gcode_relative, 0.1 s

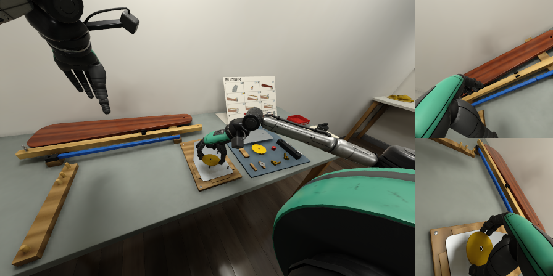R 424 -304 76, 1 0 -100, 83 55 1, 64, tips 15 7 124, 24 84 125, 7 87 125, -9 41 65, -22 39 59. L 575 -38 292, 0 0 -100, -100 0 0, 96, tips 15 12 123, 21 -106 124, 4 -106 125, -13 -107 122, -28 -104 102. Base. Head -35 30. Camera 132 -52 447, 64 -50 -58, -57 -82 7

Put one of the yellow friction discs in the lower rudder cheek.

T1 G91 G1 X0.8 Y0.1 Z-1.2 A0.0 B0.0 C0.0 S61.6
